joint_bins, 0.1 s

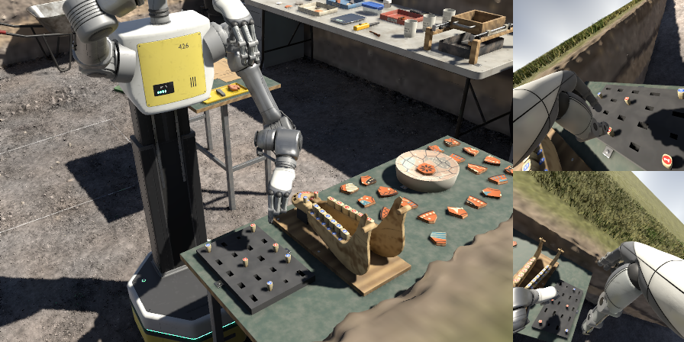R joints 117 38 -62 89 -96 101 -105, 529 55 604, 0 0 -100, 100 0 0, 104, tips 9 -10 133, 25 112 135, 7 113 135, -11 113 131. L joints 16 19 -25 115 30 -67 9, 595 85 114, 10 -27 -96, -81 54 -23, 12, tips 15 -31 134, 16 -70 136, 7 -47 80, -11 -43 71. Torso joints 811. Base. Camera 1727 -537 1055, -76 39 -52, 48 88 -5

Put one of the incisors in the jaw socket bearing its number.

128 128 128 128 128 128 128 255 128 128 128 128 128 128 128 128 128 128 128 128 128 121 128 123 120 129 139 31 128 128 128 128 128 128 128 128 128 128 128 128 128 128 128 128
